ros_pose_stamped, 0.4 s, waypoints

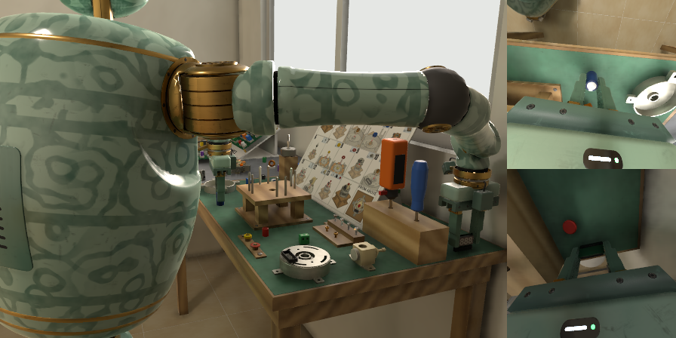R 519 -561 27, 0 0 -100, 76 -65 0, 43. L 521 59 27, 1 1 -100, 74 67 1, 20. Base. Camera -428 -607 389, 84 49 -24, 50 -86 -1
right_pose: {position: {x: 0.5191, y: -0.5614, z: 0.0268}, orientation: {x: 0.910, y: 0.416, z: 0.002, w: 0.001}}
right_gripper: {position: 0.0427}
left_pose: {position: {x: 0.5214, y: 0.0586, z: 0.0275}, orientation: {x: 0.405, y: 0.914, z: 0.005, w: 0.002}}
left_gripper: {position: 0.0204}
base: {forward: 0.0000, left: 0.0000, turn_left: 0.000}

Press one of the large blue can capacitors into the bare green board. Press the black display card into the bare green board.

right_pose: {position: {x: 0.5197, y: -0.5624, z: 0.0421}, orientation: {x: 0.910, y: 0.416, z: 0.002, w: 0.001}}
right_gripper: {position: 0.0327}
left_pose: {position: {x: 0.5214, y: 0.0581, z: 0.0387}, orientation: {x: 0.445, y: 0.896, z: 0.006, w: 0.000}}
left_gripper: {position: 0.0006}
